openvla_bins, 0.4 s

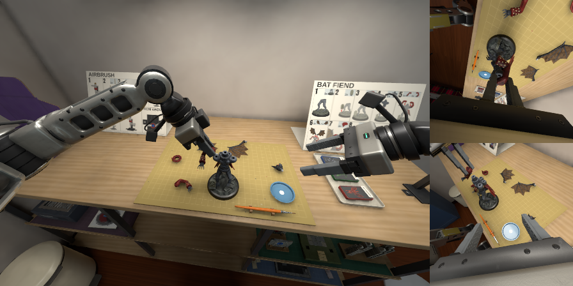R 233 36 351, -59 29 75, 55 -54 64, 85. L -14 17 405, 48 62 62, -13 -64 75, 20. Base. Head 0 40. Camera 453, 0 -76 -64

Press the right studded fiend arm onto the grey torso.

128 128 128 128 128 128 197 135 129 127 126 126 124 0 128 128 128 128 128
